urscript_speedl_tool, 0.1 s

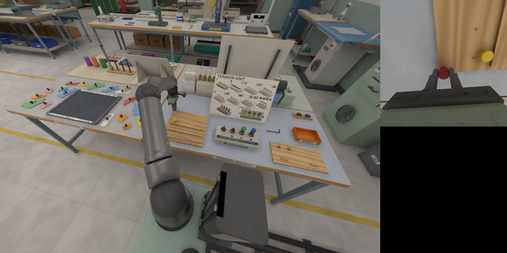R -122 693 770, 0 100 0, -21 0 -98, 27. Base. Camera 735, 0 77 64, 100 0 0

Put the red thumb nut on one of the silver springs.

speedl(in_tool([0.197, 0.062, -0.093, -0.06, 0.00, -0.27]), a=5)
rq_move(206)
set_base([0.000, 0.000, 0.00])
